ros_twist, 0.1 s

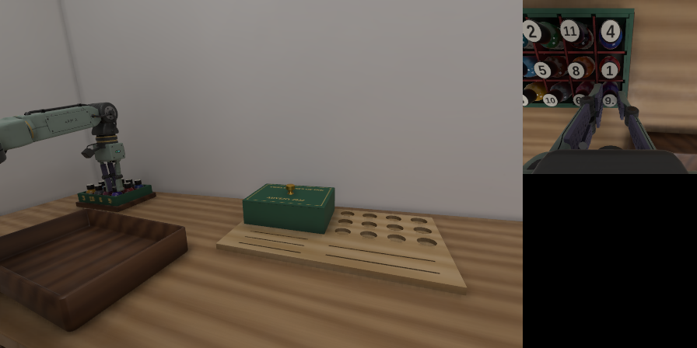R 776 370 81, 0 0 -100, -1 -100 0, 23. Base. Camera 184 -436 293, 90 38 -23, 38 -92 -6

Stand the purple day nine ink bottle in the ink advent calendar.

twist: {linear: {x: 0.000, y: 0.000, z: 0.000}, angular: {x: 0.00, y: 0.00, z: 0.00}}
gripper: {position: 0.032}
cmd_vel: {linear: {x: 0.000, y: 0.000}, angular: {z: 0.00}}
